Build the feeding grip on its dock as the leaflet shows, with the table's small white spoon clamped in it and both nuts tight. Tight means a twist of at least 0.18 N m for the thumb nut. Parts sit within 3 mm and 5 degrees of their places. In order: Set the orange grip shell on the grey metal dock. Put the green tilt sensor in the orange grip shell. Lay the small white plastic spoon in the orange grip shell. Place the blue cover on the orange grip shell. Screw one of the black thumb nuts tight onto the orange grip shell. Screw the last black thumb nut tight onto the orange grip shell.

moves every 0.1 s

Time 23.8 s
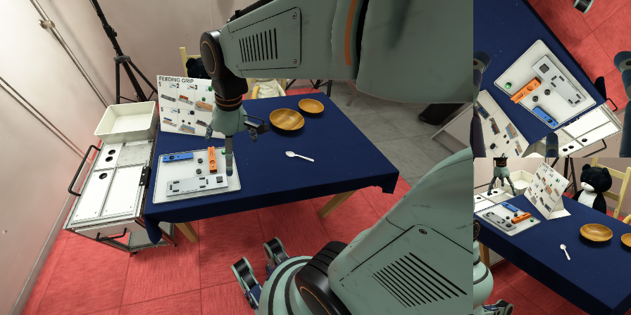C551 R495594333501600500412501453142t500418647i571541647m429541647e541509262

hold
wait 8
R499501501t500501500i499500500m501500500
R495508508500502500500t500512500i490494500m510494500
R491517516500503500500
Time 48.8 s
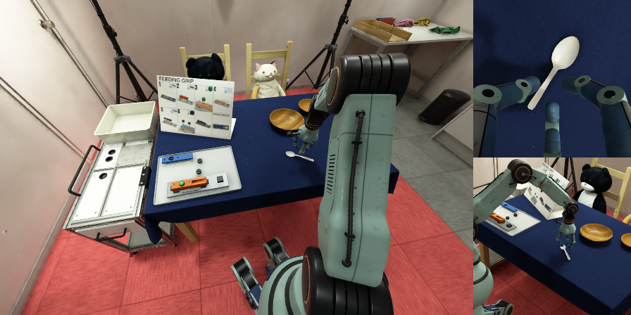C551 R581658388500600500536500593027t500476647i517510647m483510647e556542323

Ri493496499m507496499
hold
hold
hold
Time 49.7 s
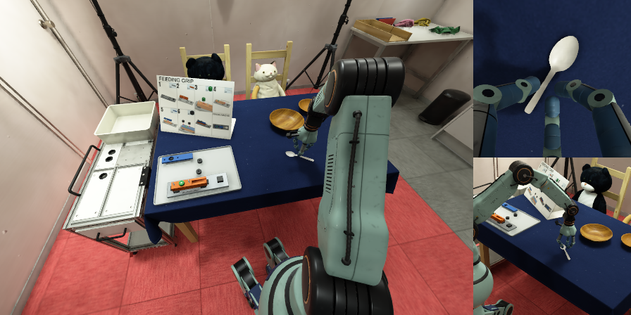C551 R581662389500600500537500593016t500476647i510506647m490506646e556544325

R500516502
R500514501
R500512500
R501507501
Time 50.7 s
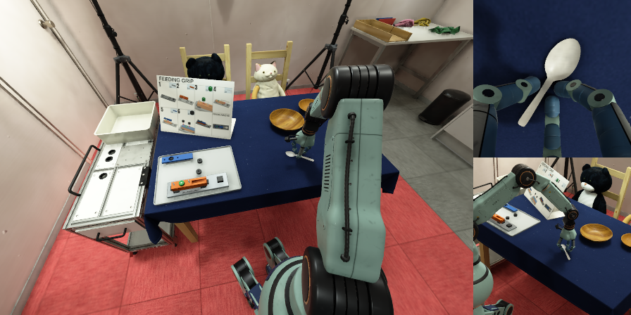C551 R581668390501600500537500593015t500477647i510506647m490506646e557548328

Rt500506500i495497500m504498500
Rt500506500i495497500m504497500
Rt500506500m504498500
Rt500502499i497499498m502499499
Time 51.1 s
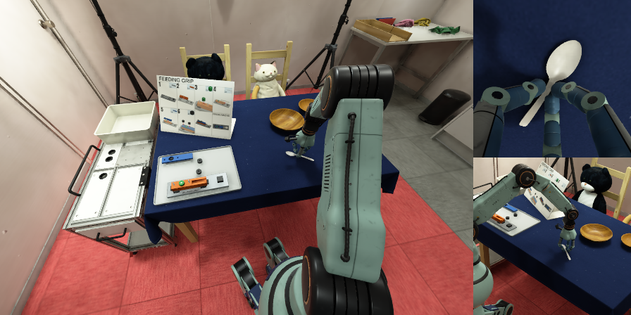C551 R581667390501600500537500593006t500483648i506504648m493504648e557548328

hold
hold
hold
hold
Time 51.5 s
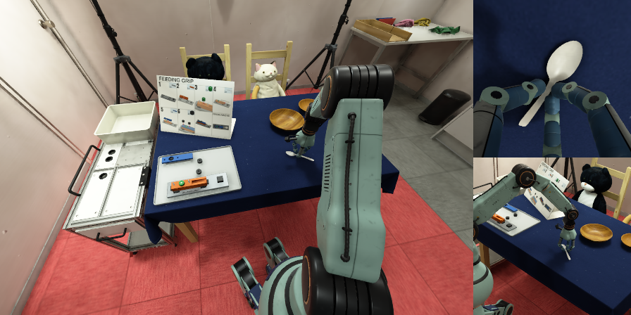C551 R581668390501600500537500593006t500483647i506504647m493504647e557548328

R500491500
R500481500
R500477500
R500479500
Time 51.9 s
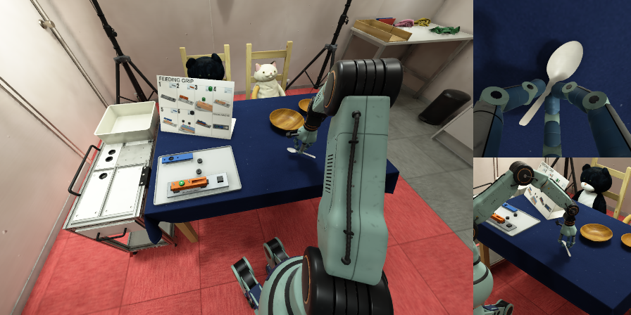C551 R581660390501600500537500593006t500483647i506504647m493504647e556544325

R500487500
hold
hold
hold
R489498496500490500500
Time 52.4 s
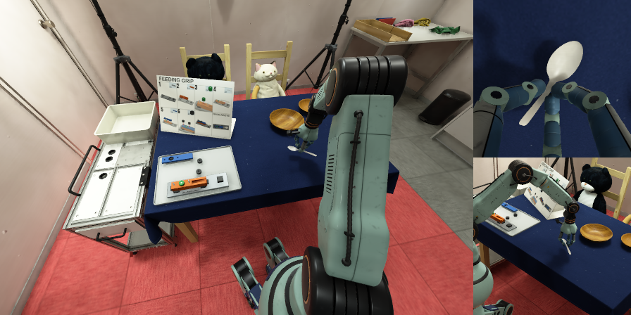C551 R581658390501600500537500593006t500483647i506504647m493504647e556543324

R477496491500477500500
R464493486500465500500
R457492483499458501500
R453491480499454501500
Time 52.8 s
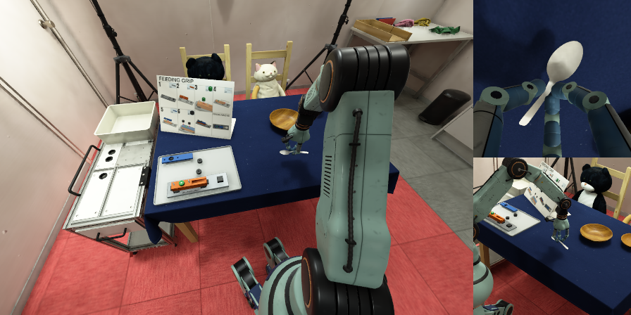C551 R566655384500600500488500599006t500483647i506504647m493504647e549537319

R453492480499453500500
R453492481500453500500
R453492481499454501500
R452491480499453501500
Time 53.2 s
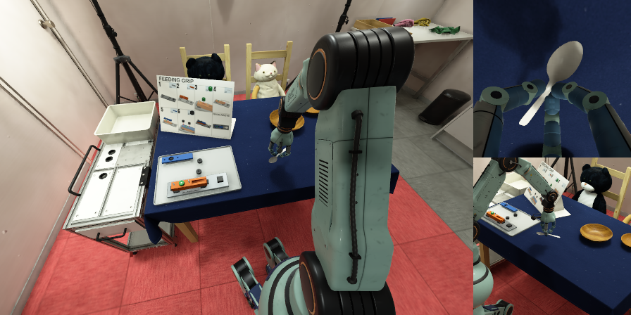C551 R545651376500600499426501567006t500483647i506504647m493504647e539530312

R453492481499453501500
R453492481499453502500
R453492481500453502500
R452493481500453502500
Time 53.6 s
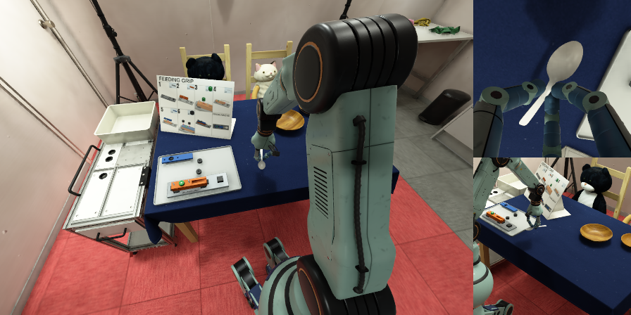C551 R524648368499600499400500501006t500483647i506504647m493504647e532526305

R451494481500453501500
R452495480500452501500
R453496481500453502500
R452497481499453502500
